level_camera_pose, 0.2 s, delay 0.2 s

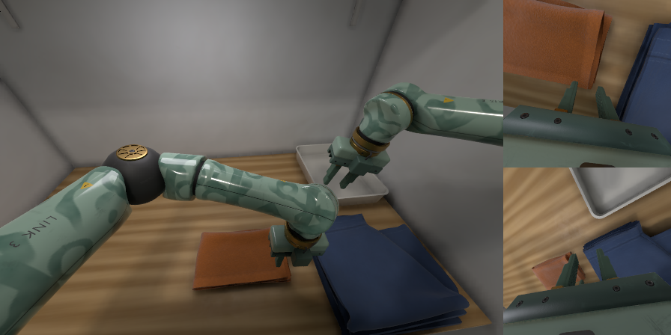R 221 337 342, -17 98 12, 97 19 -15, 35. L 87 459 191, -8 100 -1, 99 8 6, 35. Base. Head 0 40. Camera 1311, 0 65 76, 100 0 0
R555584336483598512597519485035 L522615298492600499599508506035 B500500500 E500500

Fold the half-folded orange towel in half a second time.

L516610298492600499600508505035 E499500
